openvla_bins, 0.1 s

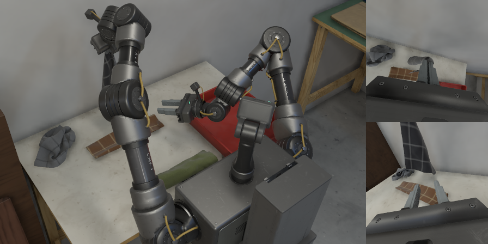R -72 -55 1624, -93 -6 36, 31 -65 70, 35. L -247 -239 1477, -23 21 95, 79 -53 31, 2. Base. Camera 1212, 3 -72 -69

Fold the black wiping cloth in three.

128 128 128 128 128 128 82 128 129 127 129 128 118 12 128 128 128
